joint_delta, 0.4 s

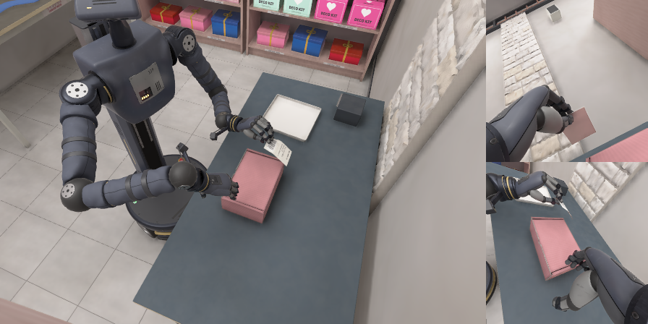R joints 73 41 -61 90 91 -76 -11, 564 -139 159, -15 2 -99, 54 84 -7, 72, tips 15 3 124, 21 90 126, 4 91 125, -13 91 122, -28 92 108. L joints 11 23 -36 118 112 45 -98, 577 133 177, 95 0 -31, -31 -7 -95, 0, tips 15 -43 124, 21 -54 126, 4 -53 125, -12 -48 121, -27 -51 110. Torso joints 641. Base. Camera 933 -488 987, -36 48 -80, 79 61 1

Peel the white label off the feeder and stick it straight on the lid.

R500499500499500500500501t500500500i500499500m500501500r500500500l500500500 L545382389413392574512500t501489496i499509496m500505497r500500500l500500500 B500500500
